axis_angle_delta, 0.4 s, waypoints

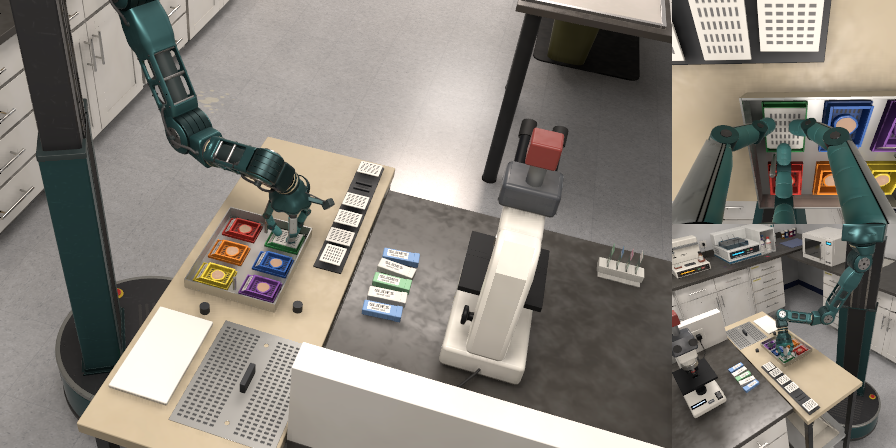R 378 -320 930, 1 0 -100, -87 -49 -1, 24, tips 0 -21 154, 14 8 153, -21 12 153. Base. Camera 93 -1601 2136, 22 71 -66, 97 -23 8

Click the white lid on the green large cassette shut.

rotation: -0.55 0.54 0.64 0.4; gripper: 3.1; thumb: 0.0 -0.4 -0.2; index: 1.0 0.6 -0.1; middle: 0.3 -0.2 0.0
base: 0.0 0.0 0.0
